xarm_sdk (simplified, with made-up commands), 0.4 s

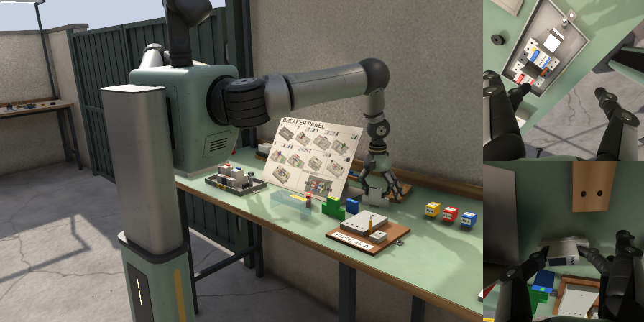R 627 -297 53, 0 0 -100, 20 -98 0, 38, tips 0 -29 144, 23 86 142, 0 27 145, -23 80 144. L 397 255 157, 1 0 -100, -86 -51 -1, 104, tips 0 61 145, 23 -99 133, 0 -60 146, -23 -102 129. Base. Camera -603 -926 603, 65 70 -29, 72 -69 -6
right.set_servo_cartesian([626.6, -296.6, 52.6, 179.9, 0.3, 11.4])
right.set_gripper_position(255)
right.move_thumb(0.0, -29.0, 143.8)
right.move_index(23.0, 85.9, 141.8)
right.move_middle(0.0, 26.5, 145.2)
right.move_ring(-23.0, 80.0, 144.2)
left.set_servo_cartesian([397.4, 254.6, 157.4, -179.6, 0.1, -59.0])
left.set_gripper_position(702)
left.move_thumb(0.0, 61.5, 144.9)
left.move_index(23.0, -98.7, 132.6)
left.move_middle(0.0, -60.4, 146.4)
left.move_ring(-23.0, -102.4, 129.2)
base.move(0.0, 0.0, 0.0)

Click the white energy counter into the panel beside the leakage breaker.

right.set_servo_cartesian([626.6, -296.4, 59.4, 179.9, 0.3, 11.4])
right.set_gripper_position(156)
right.move_thumb(0.0, 5.5, 128.0)
right.move_index(23.0, 82.9, 142.7)
right.move_middle(0.0, -22.7, 117.3)
right.move_ring(-23.0, 78.8, 144.8)
left.set_servo_cartesian([397.3, 254.7, 157.4, -179.7, 0.0, -59.0])
left.set_gripper_position(703)
left.move_thumb(0.0, 61.8, 144.9)
left.move_index(23.0, -102.1, 129.2)
left.move_middle(0.0, -60.7, 146.3)
left.move_ring(-23.0, -102.5, 129.1)
base.move(0.0, 0.1, 0.0)
